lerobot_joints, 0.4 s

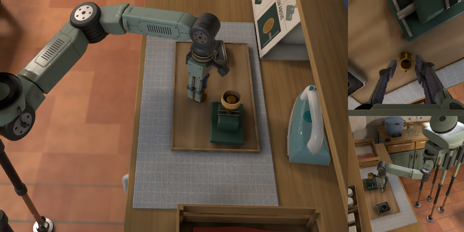R joints -44 104 81 81 77 101 8, 793 19 51, 0 0 -100, -74 -67 0, 46. Torso joints 618. Base. Camera 462 -837 1101, 17 58 -79, 96 -26 1
{"j1.pos": -43.9, "j2.pos": 104.1, "j3.pos": 80.6, "j4.pos": 81.1, "j5.pos": 77.4, "j6.pos": 101.4, "j7.pos": 8.2, "grip.pos": 38, "t1.pos": 618.5, "forward.pos": 0.0, "left.pos": 0.0, "turn_left.pos": 0.0}

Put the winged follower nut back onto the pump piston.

{"j1.pos": -44.1, "j2.pos": 103.6, "j3.pos": 80.9, "j4.pos": 81.6, "j5.pos": 77.7, "j6.pos": 100.9, "j7.pos": 8.0, "grip.pos": 38, "t1.pos": 618.5, "forward.pos": -0.1, "left.pos": -0.1, "turn_left.pos": 0.0}
